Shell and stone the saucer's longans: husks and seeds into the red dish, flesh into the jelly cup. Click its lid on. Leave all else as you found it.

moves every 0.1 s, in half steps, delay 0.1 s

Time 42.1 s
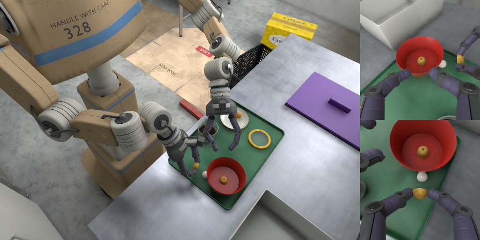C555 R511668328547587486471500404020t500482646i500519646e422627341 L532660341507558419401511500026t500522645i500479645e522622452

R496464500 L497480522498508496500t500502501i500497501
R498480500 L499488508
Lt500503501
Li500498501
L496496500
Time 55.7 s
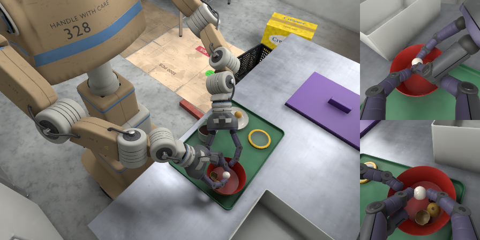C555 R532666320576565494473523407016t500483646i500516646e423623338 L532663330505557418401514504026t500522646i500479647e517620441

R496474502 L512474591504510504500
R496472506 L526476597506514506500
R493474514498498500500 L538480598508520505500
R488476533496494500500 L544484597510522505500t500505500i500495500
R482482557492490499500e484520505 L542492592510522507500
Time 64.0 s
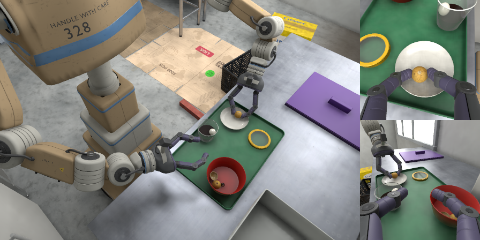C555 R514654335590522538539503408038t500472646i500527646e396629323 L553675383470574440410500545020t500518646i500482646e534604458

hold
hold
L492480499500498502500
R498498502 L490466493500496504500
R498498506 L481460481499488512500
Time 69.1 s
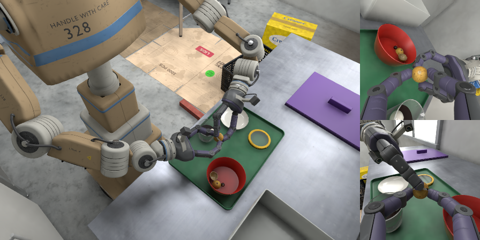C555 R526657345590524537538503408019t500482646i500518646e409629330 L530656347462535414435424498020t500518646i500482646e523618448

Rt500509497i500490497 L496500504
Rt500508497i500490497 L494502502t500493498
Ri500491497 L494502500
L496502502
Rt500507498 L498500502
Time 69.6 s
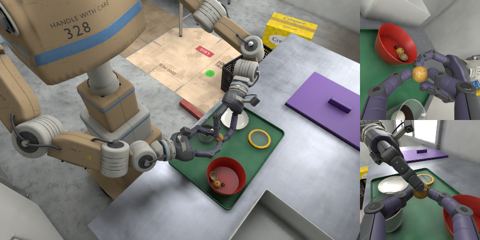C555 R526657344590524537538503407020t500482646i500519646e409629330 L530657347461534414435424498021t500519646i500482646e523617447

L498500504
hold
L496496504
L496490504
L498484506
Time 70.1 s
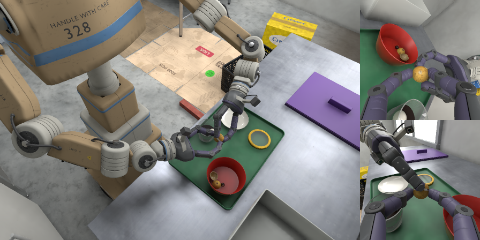C555 R526657345590524537538503408020t500482646i500519646e409629330 L531657347461534414436424498021t500520646i500482646e523617446

L502478508
L511474511
L519472511
L513480509
hold
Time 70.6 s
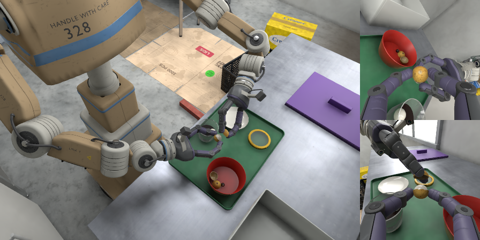C555 R526657345590524537538503408020t500482646i500519646e409629330 L534652348462535414435424498021t500519646i500482646e525614447

hold
hold
R489492491498506504500t500508497i500488496 L492498493501498492500t500490496i500511496
R481490479499512510500e479500485 L491502479503496482500
R474492470499522518500t500509497i500487496e471502482 L488506465504494470500
R472496464499528522500 L487512455505492460500t500491497i500512496
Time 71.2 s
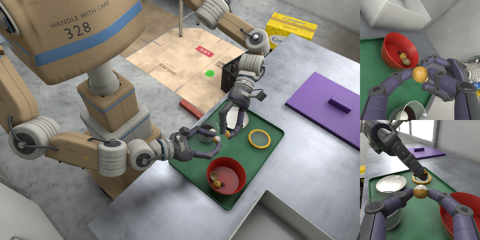C555 R525657342590527533534503406020t500482646i500519646e406629328 L534652346465538414431428497021t500519646i500482646e525615447

R469498460498534526500 L489514449509490453500
R471498458496538526500 L493516446511490451500
R471500458496542526500 L493518444513492449500
R471502460496542526500 L493518446515494449500
R472506464496540524500 L493518446517494451500
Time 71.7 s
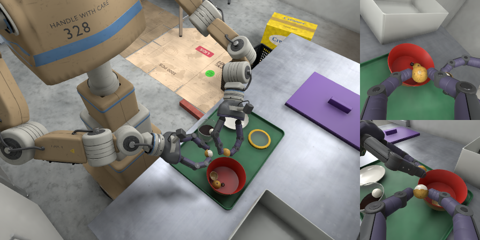C555 R518657331588548505503505400020t500483646i500519646e400631326 L533658333489554417409461487021t500519646i500481646e519618442

R474510470497536520500 L495518452515494455500
R477524483497528516500 L496522464514496465500
R480538497497520512500e502506508 L497524478511498477500
R485550513 L497526490505498488500
R487554519 L498524500
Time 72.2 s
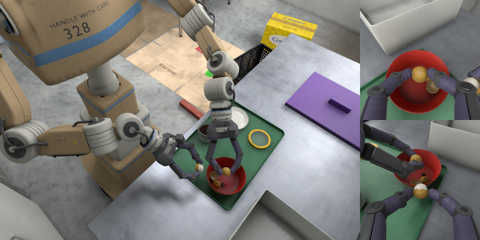C555 R511663323576562480474501403020t500483646i500519646e400633328 L533664321512565425402496481021t500519646i500481646e512614430

R489548521 L498520504500500498500
R491538519 L498514506
R495520512 L498506504
hold
hold
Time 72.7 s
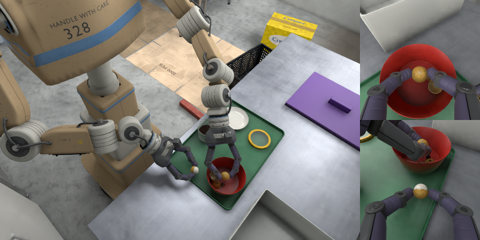C555 R509675327575562479473500404020t500483646i500519646e397636331 L533670321514565425402498481021t500519646i500481646e509615428

hold
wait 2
R500496502 L498496506
R502496502 L500496506
hold
hold
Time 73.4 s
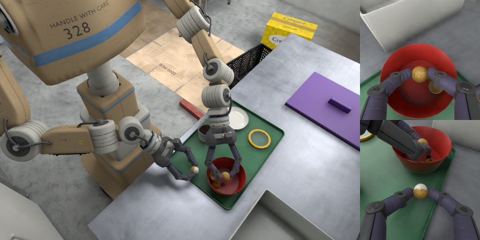C555 R509675327575562479473500404020t500483646i500519646e398636331 L533670321514565425402498481021t500519646i500481646e509615428

hold
Lt500496499i500506498
Lt500499500i500501500
Lt500502500i500498500
Lt500504500i500496500
Lt500506500i500495500
Li500495500
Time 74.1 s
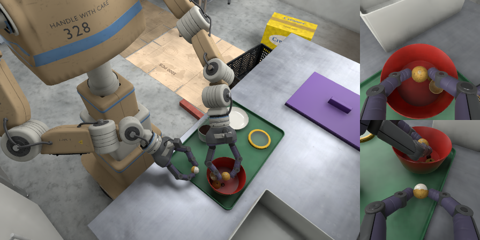C555 R509675327575562479473500404020t500483646i500519646e398636331 L533670321514565425402498481025t500521646i500479647e509615428

Li500497500
hold
R502498502500502504500 L498490506
R508498500503502510500 L498478506
R514498499505500520500 L498468506
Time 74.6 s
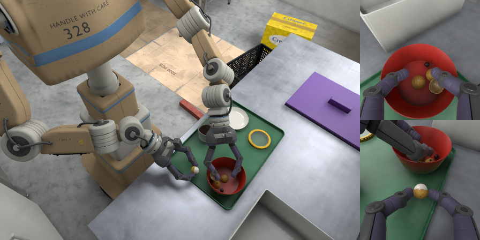C555 R509675327575563478472500404020t500483646i500519646e398636331 L533669321514565425402498481034t500526646i500475647e509615428

R516500497510500529500e569470512 L499464508500502500500
R514496495510500537500e590460522 L497468514498504498500
R512494495513500545500e606446535 L495476520498504498500
R506494504515500547500 L496488530498508496500
R500492508513498543500 L495494542496512494500
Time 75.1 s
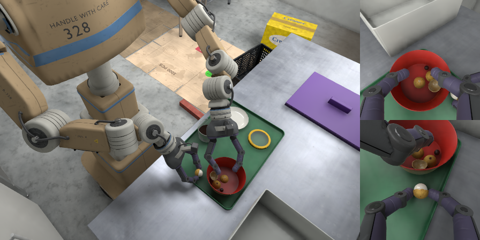C555 R513676325555582484472500404020t500483646i500519646e416629336 L533662323513564424402499482034t500526646i500475647e513616432

R493484508508498532500 L493494555496514492500
R486476507505500518500 L490494567493518490500
R484464507502500508500 L488490565493518488500t500497499i500504499
R486452505 L490486559495516490500t500494499i500509498e528508562
R490444503 L491480547496514492500t500498499i500503499
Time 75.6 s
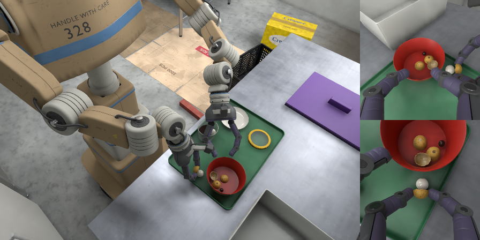C555 R511672327534594491472500404020t500483646i500519646e429616340 L532661337508560420400507495033t500525646i500475647e520623449

R492450500 L494476534496512494500t500496499i500506498
R494464500 L495480522t500502501i500497501
hold
L496494502
R496496500
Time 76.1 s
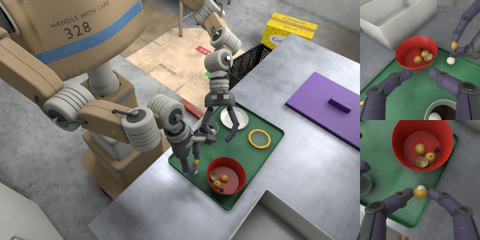C555 R510662327534594491473500404020t500483646i500519646e432613341 L530657345504557418401511503027t500523646i500479646e524623458

L498496500
Li500499500
hold
R492498500 L498498498
R490498501 L498498496
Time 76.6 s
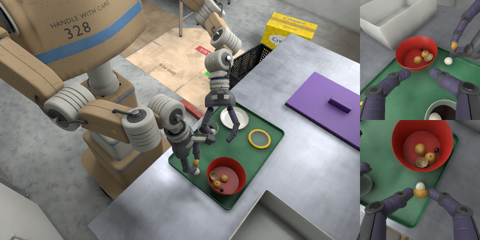C555 R510662327533594491473500404020t500483646i500519646e432613341 L531657345504557418401511503029t500523646i500477646e524623458

hold
L496496500
R496496502
R498496502
R508494500498500492500
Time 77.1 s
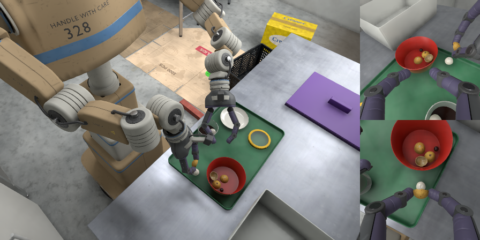C555 R510662327533594491473500404020t500483646i500519646e432613341 L531657344504557418401511503030t500523646i500477646e524623457

R522492493493500484500
R535492488489498477500
R545490485486498471500
R549494485486498467500
R547500485488498467500
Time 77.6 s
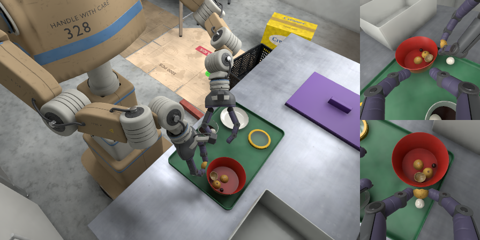C555 R518661325547587485473498404020t500483646i500519646e428617339 L531657344504557418401511503030t500523646i500477646e524623457

R537510488490498473500
R525520490493498480500
R512526495495500488500
R502526498
R496514500498500498500
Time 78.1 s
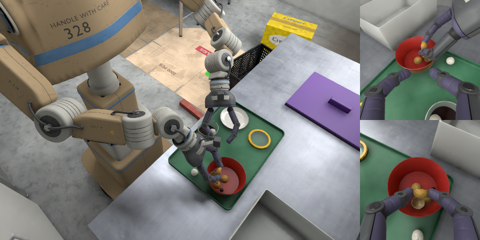C555 R528665321563575479473496404020t500483646i500519646e424620337 L531657344504557418401511503030t500523646i500477646e524623457

hold
hold
hold
Rt500504498i500493498
Rt500501500i500499500
Rt500498500i500502500
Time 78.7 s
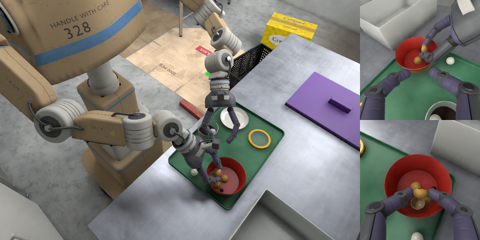C555 R528667321563574479473495404021t500482646i500519646e424621337 L531657344504557418401511503030t500523646i500477646e524623457

Rt500496500i500504500
Ri500504500
hold
Rt500498500i500501500
Rt500498500
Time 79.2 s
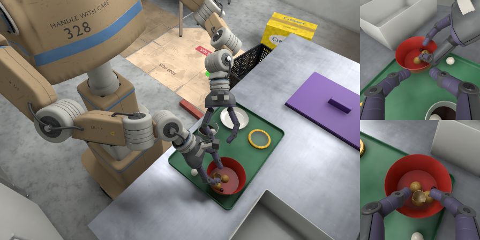C555 R528667321563574479473495404029t500478646i500524647e424621337 L531657344504557418401511503030t500523646i500477646e524623457

R496490500
R496474500502500498500 L494496500
R492462497504500494500i500499500 L486496499
R483458489505502486500 L474496494
R473464480510504475500 L459498485502498502500
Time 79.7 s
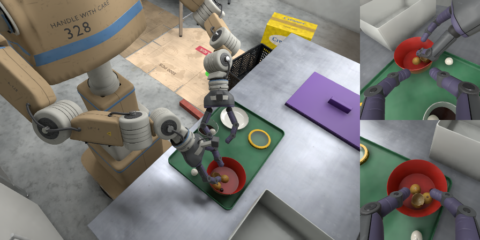C555 R527662321566573480473497404031t500476646i500524647e423621336 L529657344504557418401511503030t500523646i500477646e523623457

R464472470516506465500e432538472 L442498478504496504500
R460478464520506461500 L434500472506496506500
R458484463521504459500 L432504470506496506500
R462488468518502463500 L442516474506494508500
R470490476514502471500 L456534475508492507500
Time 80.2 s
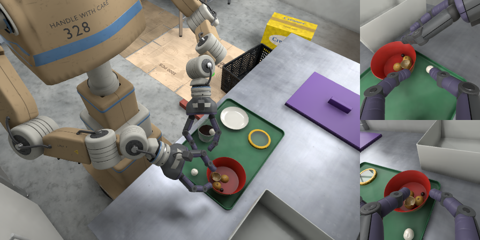C555 R518656313584552486472521406030t500476646i500523647e405631330 L514658337504561421400507500030t500523646i500477646e518625449

R481492485509502481500 L475546480508492507500
R492494495503500490500 L489550487506494508500e482500475
R498496500502500496500 L498538494504496506500
L502516498
hold
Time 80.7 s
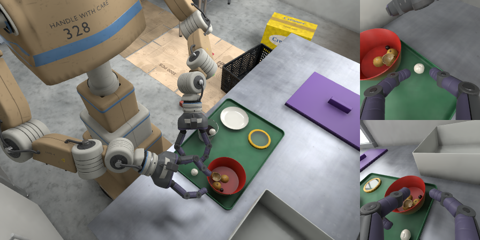C555 R515655310590542488474530408030t500476646i500523647e398635330 L510669332504566425400500495030t500523646i500477646e512627442

hold
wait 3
R502496504 L500498504
hold
L500496504
hold
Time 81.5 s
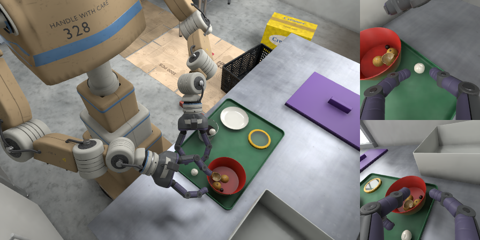C555 R516654310590542488474530408030t500476646i500523647e398635331 L510670332504566425400501495030t500523646i500477646e512627442

hold
L500510496500498500500
L499522490500496500500
L499530484
L499530482498498500500
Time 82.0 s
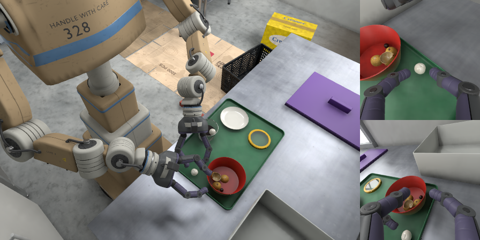C555 R516654310590543488474530408030t500476646i500523647e398635331 L510673331505566425400500493030t500523646i500477646e511627441

L501520484498498500500
L499512490t500494500i500504500
L500504496
Li500504500
Lt500494500i500504500
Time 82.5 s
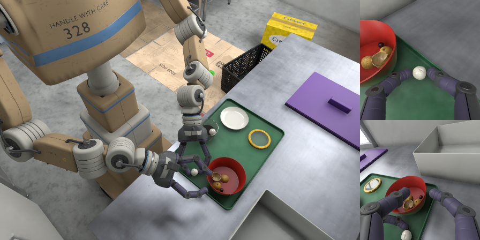C555 R516654310590542488474530408030t500476646i500523647e398635331 L511677327506566425400500492022t500519646i500480646e507627437

Lt500494500i500504500
Lt500497500i500505500
Lt500497498i500505498
Lt500494497i500510496
Lt500492496i500512495
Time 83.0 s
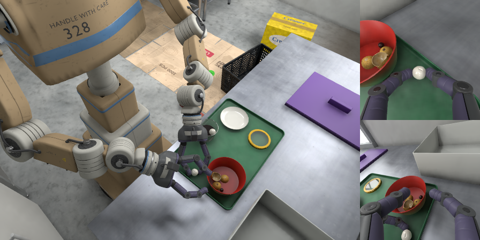C555 R516654310590542488474530408030t500476646i500523647e398635331 L511677327506566425400500492018t500516646i500482647e507627437

Lt500495498i500507498
Lt500497499i500503499
hold
hold
L499486510
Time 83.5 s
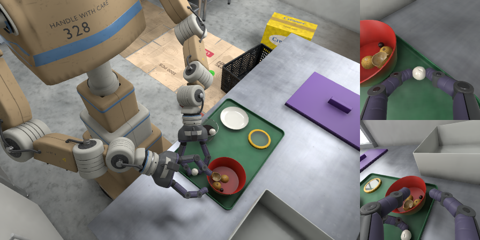C555 R516654310590542488474530408030t500476646i500523647e398635331 L511677327506566425400500492017t500516646i500482646e507627437

L499472516
L497454520
L499442522
R498498504 L501436516500506494500i500505499e524482506
R498498506500500498500 L507440510499512484500t500496498i500506498e528472498
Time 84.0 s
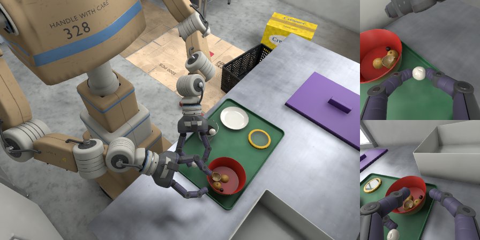C555 R516654310590542488474530408030t500476646i500523647e398635331 L510668331506566425400501493017t500516646i500482646e510627441

R497498508500502496500 L514454499498524468500t500495498i500508497
R495496510500502494500 L522468493499532454500t500497499i500504499
R495496512502502494500 L525480488499540444500
R495498512502502494500 L529488486500544438500i500504499
R497498514501502492500 L529492486500544436500t500496499i500506498
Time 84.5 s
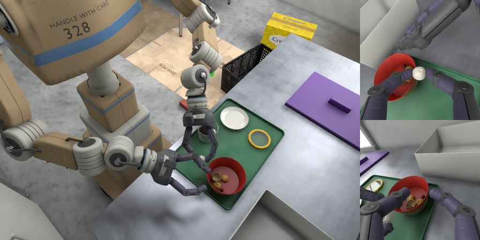C555 R515655312591539487474532409030t500476646i500523647e396637332 L516659329509562422409537518017t500516646i500482646e517620441

R497498514500502492500 L531492486500544434500t500495498i500507497
R495498512500504494500 L531492486500542434500t500494498i500509497
R495496512502502494500 L529492484502542434500i500509497
R495498514502502494500 L529492484502540434500t500493498i500510497e507462482
R495496514501502492500 L529492484504538432500
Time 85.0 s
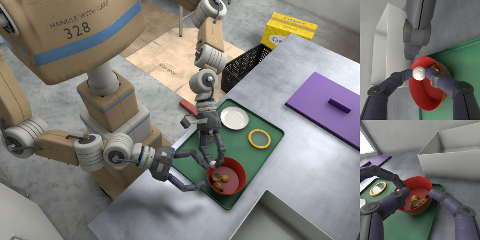C555 R514655314593534486474534410030t500476646i500523647e394640336 L524658324514556418458578547016t500516646i500483646e521611438

R495498514501502492500 L531492486504538432500t500493497
R495498514501502492500 L529492486504538432500
R497498514500502494500 L529492486506536430500
R497498514500502494500 L527494486506534430500
R501500510502502494500 L527496486506532434500
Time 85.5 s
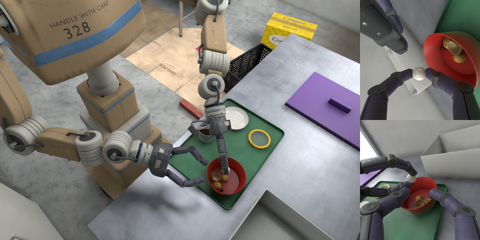C555 R514655318595528484474537411030t500476646i500523647e391643339 L532657320519550415528580553016t500515646i500483646e522603434

R506506506502502494500 L523502489506528443500
R518512497 L518512493503520458500
R532518492500500498500 L510520495502512472500t500496499i500507498
R548520493500500498500 L502520500t500498500i500504499
R556518497 L500518504500502496500
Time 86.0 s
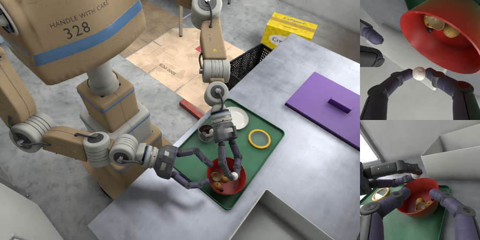C555 R519658317596525484475538411030t500476646i500523647e395643341 L537660316521545413566559547016t500515646i500483646e518603429

R550514503 L498508504t500497499
R539508510
R521502509 L496496504500498500500
hold
hold
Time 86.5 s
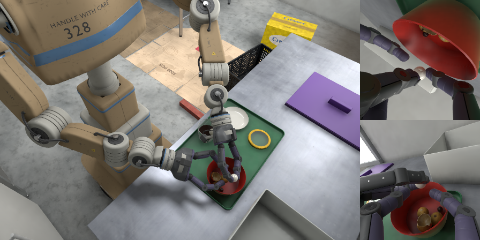C555 R529661318596524484475538411030t500476646i500523647e407639344 L538662316521545413566559546017t500516646i500483646e516605428

hold
hold
hold
R498498500 L496496504
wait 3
R506496500 Lt500494498i500508498
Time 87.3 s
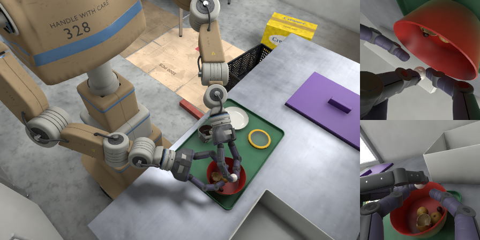C555 R529662317596524484475539411030t500476646i500523647e407639344 L537662317521545413566559547017t500516646i500483646e516605428

R516498497 Li500509497
R526498496 Lt500493498
R528498496 Li500509497
R522496499
R514496499500500502500t500505500i500495500
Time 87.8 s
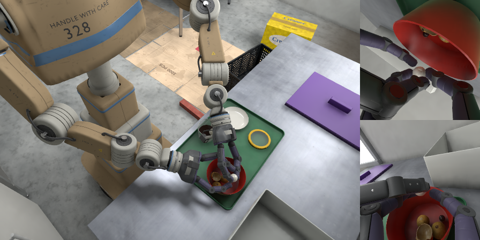C555 R535662316596524484475539411030t500476646i500523647e413635344 L537662317521545413566559547016t500515646i500483646e516605428

R506496502
Rt500505500i500495500
Rt500505500i500495500
Rt500505500i500499500
Rt500505500
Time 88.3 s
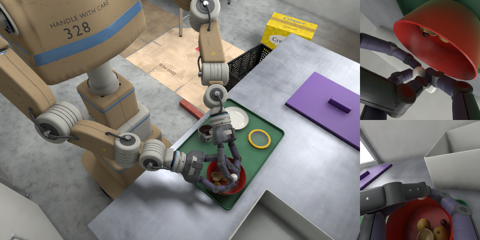C555 R536662316595525484475539411020t500482646i500519647e416633344 L537662317521545413566559547016t500515646i500483646e516605428

Rt500501499i500498499
Rt500504498i500490497
Rt500506497i500487495
Ri500488496
R498496502t500507498
hold
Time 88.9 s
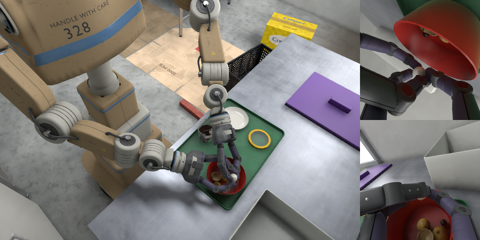C555 R536662316595525484475539411017t500483646i500517646e416633344 L537662317521545413566559547016t500515646i500483646e516605428

hold
Rt500508497i500489496
Ri500488496
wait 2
Rt500511496i500483494 Lt500491496i500512496
Rt500512495i500482493
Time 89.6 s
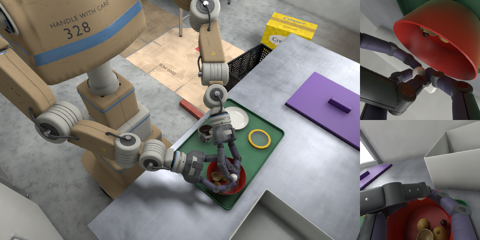C555 R536662316595525484475539411016t500484646i500517646e416633344 L537662317521545413566559547016t500515646i500483646e516605428

Rt500513495i500481492 Li500513495
Rt500514494i500479491
Rt500516493i500476489
Rt500518492i500473487
Rt500519491i500472486
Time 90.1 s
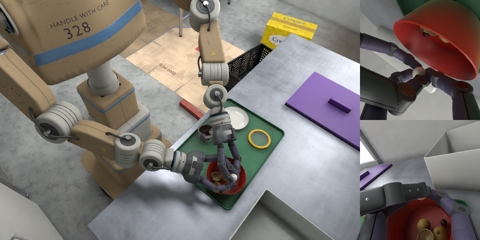C555 R536662316595525484475539411015t500485646i500516646e416633344 L537662317521545413566559546015t500515646i500483646e516605428

hold
Rt500521490i500469484 Lt500488495i500518493
Rt500522489i500467482 Lt500483492i500524489
Rt500523488i500466481 Lt500481491i500528487
Lt500479489i500531484
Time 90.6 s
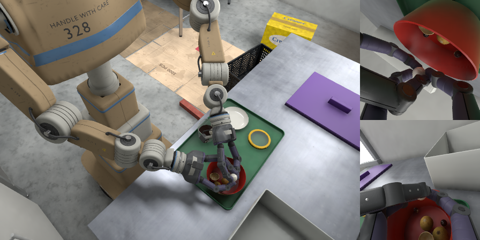C555 R536662316595525484475539411013t500485645i500515646e416633344 L537662317521545413566559546015t500514646i500483646e516605428

Lt500477488i500534481
hold
R496496502500500500500 L498496504
Li500533482
hold
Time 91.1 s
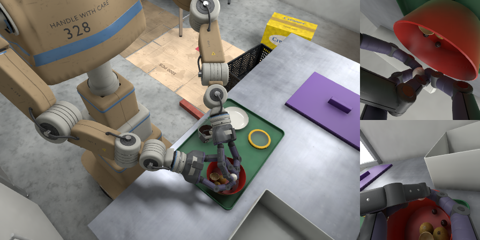C555 R536662316596525484475539411012t500486645i500515646e416633344 L537662317521545413566559546012t500513645i500484645e516605428

hold
hold
hold
Rt500518492i500472486 Lt500483492i500527487
Rt500515494i500476489 Lt500488495i500519492
Rt500513495i500480491 Lt500496499i500507498
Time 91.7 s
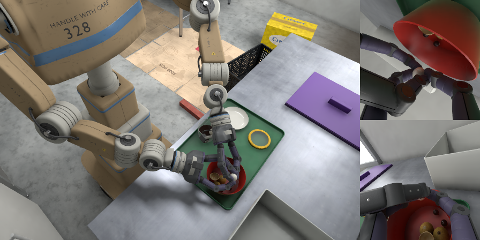C555 R536662316596525484475539411012t500486645i500515646e416633344 L537662317521545413566559546012t500513645i500484645e516605428

Rt500512495i500482492 Lt500501500i500499500
Rt500511496i500484493 Lt500503500i500497500
Rt500510496i500485494 Lt500504500i500497500
Rt500509497i500487495
Rt500508497i500494498 Lt500501499
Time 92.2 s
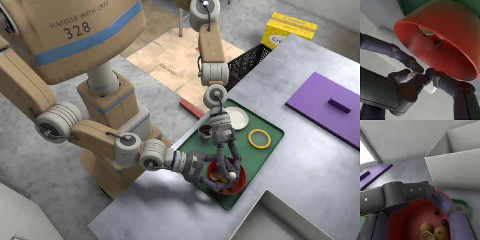C555 R537662316596525484475539411000t500490644i500505643e416633344 L537662316521545413566559546023t500518646i500478647e516605428

Ri500496499 Li500502499
hold
Rt500494502i500503504 L499490508
Ri500503504 L501484512i500503499
Ri500502503 L501486512
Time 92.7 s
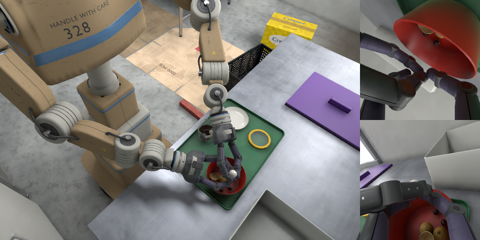C555 R536662316596525484475539411001t500488645i500505644e416633344 L538661317522545413566558547024t500519645i500478646e517604429

Ri500498501 Li500503499
Rt500503499i500497498 L498494502t500497499i500501500
Rt500502500i500498500
Rt500504500i500498500
R496496502t500504500 L498496504t500496499
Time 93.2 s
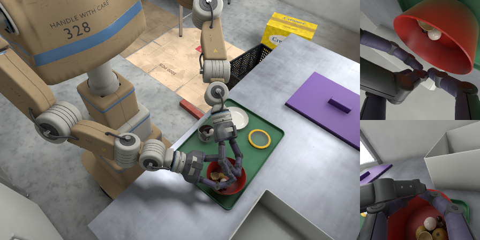C555 R536662316596525484475539411002t500486646i500505646e416633344 L538661318521545413566559547022t500520645i500481645e518603430

Rt500505500
Rt500505500 Lt500496499
R498498502t500505500 Lt500496499
Rt500506499
Rt500503498i500498499
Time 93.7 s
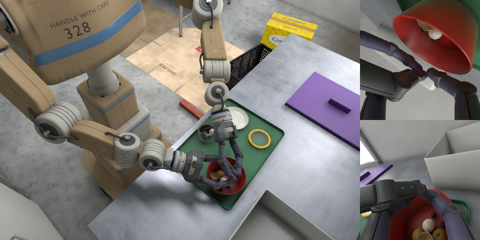C555 R536662316596525484475539411000t500489647i500504646e415634344 L538661318521545413566559547021t500519646i500481646e518603430

Rt500506497i500493497
Rt500509496i500488495
R494498502t500510496i500487494 Lt500496498
R486496501t500507497i500494496 L496492506
R474492502t500499499i500505500 L495488508t500496498
R458486503498498502500t500485500i500520501 L495486512504500502500
